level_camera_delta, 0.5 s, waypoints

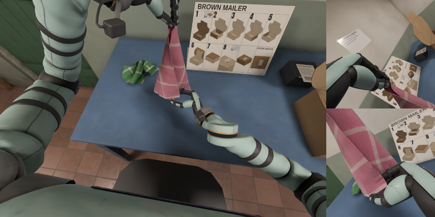R 35 415 276, -88 33 33, 35 0 94, 21, tips 12 23 105, 18 56 105, 3 56 105. L 20 166 317, 42 87 27, -73 50 -47, 0, tips 13 -34 105, 18 -40 105, 3 -40 107. Base. Head 9 54. Camera 562, -2 87 49, 100 2 0

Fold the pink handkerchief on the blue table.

R515488499500500500500t500500500m500500500 L500500500500500500500t501485495i498508497m501506497
